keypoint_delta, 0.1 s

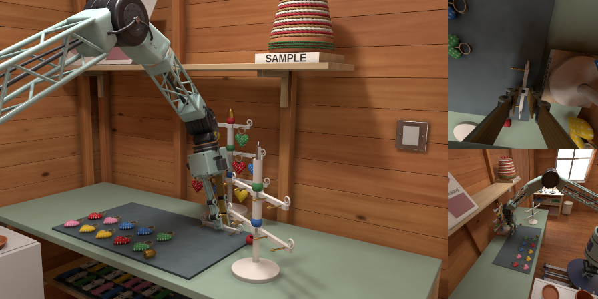R -6 472 1311, 21 97 -15, 57 0 82, 25. Base. Camera 510, 0 17 99, 100 -1 0

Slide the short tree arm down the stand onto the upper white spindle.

R500496500507500510493500490
